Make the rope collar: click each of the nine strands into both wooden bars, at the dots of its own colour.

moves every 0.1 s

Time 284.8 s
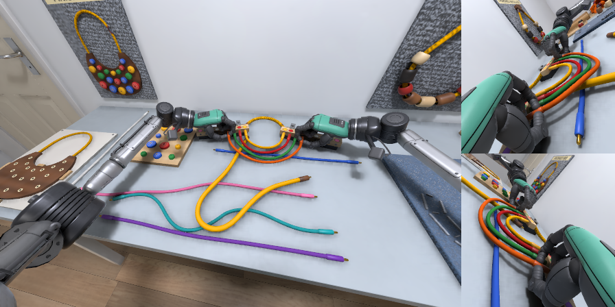C544 R551592355452583529426444537000t519538605i519556608m506545563r490543556l478542551e603565253 L495592366556583505418556487000t519461606i519444609m507455563r490457556l478458551e418571286 E510527

hold
R506499504
hold
R505498505501502500500
R504498505
R503499506
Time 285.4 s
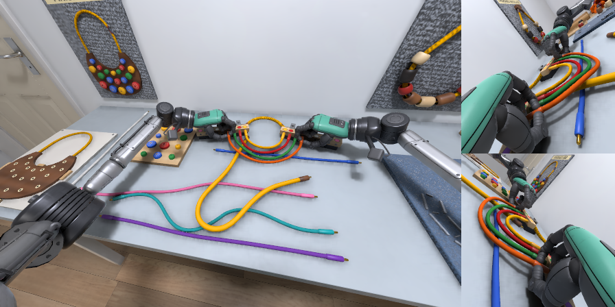C544 R552592355453583531426444537000t519538605i519556608m506545563r490543556l478542551e603566253 L495592366556583506418556487000t519461606i519444609m507455563r490457556l478458551e418571286 E510527

hold
R504500506501501499500
R505500505
R506500505
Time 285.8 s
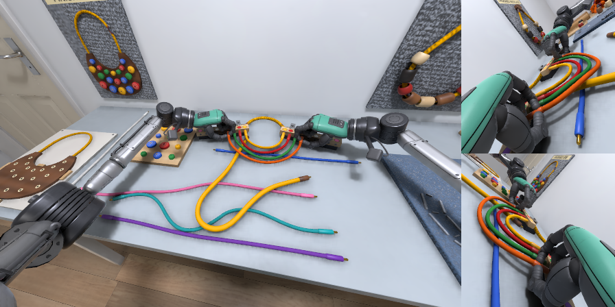C544 R551592356453583532426444537000t519538605i519556608m506545563r490543556l478542551e603566253 L495593366556583506418556487000t519461606i518444609m507455563r490457556l478458551e418571286 E510527

hold
hold
R503500502t502521487i504479485 L498500503t502479486i505522484l500500499
R501500500500500500500t501517490i503482488m500500499r500500499l500501499 L499499501500500500500t501483490i504518488m500499499r500499499
R500500499t500512493i502486491r500501499 L500499500t501487493i503514491
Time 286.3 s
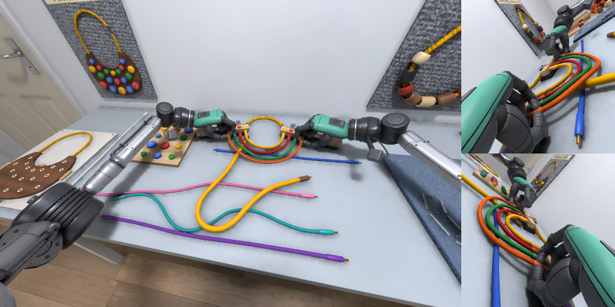C544 R551592355453583532426444537000t519538606i519556609m506545562r490543556l478542551e604566252 L495592365556583506418556487000t518462606i519444609m507455563r490457556l478458551e418571286 E510527

R500500498t500508496i501491495 L500499499t500489494i502512492
Rt500503499i500497499r500500501l500499500 Lt501493496i502508494m500501502r500501502l500501501
Rt501500500i499500500m500500501l500499501 Lt500500499i499500497m500501506r500502506l501501503
Rt501499500i500501500 Lt499505501i496494498m500501508r500503509l501502505
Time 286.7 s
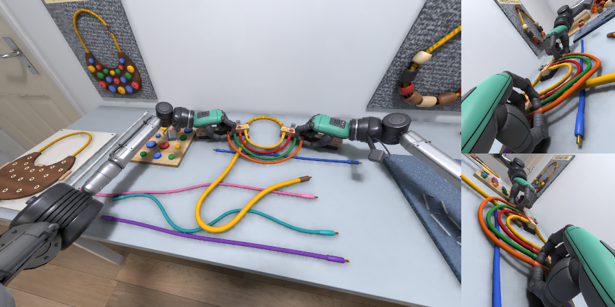C544 R551591354453583532426444537000t518537606i518557609m506545562r490543556l477542550e604565251 L495592365556583506418556487000t518463606i520444608m507455564r490458557l478459551e418571285 E510527

Rt501498499i501501499 Lt499506501i498494499r500502506l501502508
Rt501498499i501502499 Lt499506501i498494500m500500506r500500502
Rt500495500i500505499m500499502r500499501l501500501 Lt500503500i500498501m500500502r500500502
Ri499505499m500499505r500499502 Lt500500499m500500502
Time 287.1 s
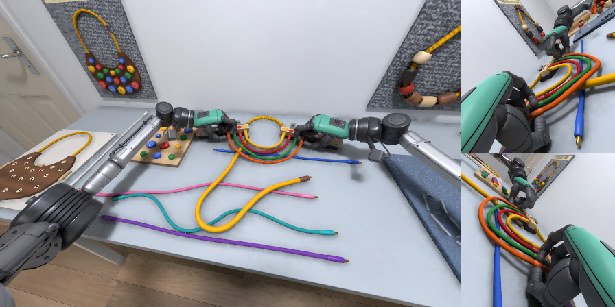C544 R551592354453583531426444537003t519535605i519560608m506545563r490543556l478541551e604566251 L495592365556583505418556487008t517469607i518437608m507456572r490459564l479461559e417571285 E510527

Rt499497501i499503499m500500506r500498503l501498505 Li500501500m500500502
Ri499500500m500500506r500498507l500499503 Lm500501502r500500501
Rm500500506r500500505l501498506 Lr500500501
R501497499m500499505r500500504 L498498499
